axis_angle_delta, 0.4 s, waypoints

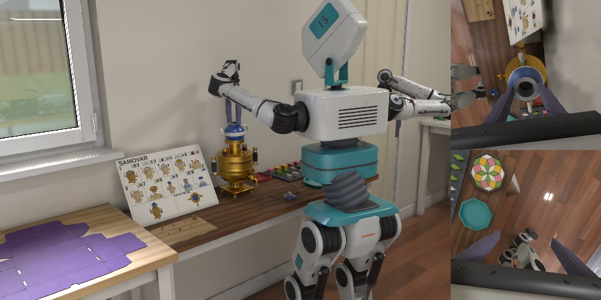R 220 -360 299, 0 0 -100, -85 -53 0, 128. L 550 237 361, 0 0 -100, 96 27 0, 61. Base. Camera -1276 957 730, 91 -33 -25, -35 -93 -4

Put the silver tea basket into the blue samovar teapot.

right position: 0.0 0.1 0.0
left position: 0.0 0.0 0.0; rotation: 0.73 0.06 0.69 0.3; gripper: 7.2
base: 0.0 0.0 0.0
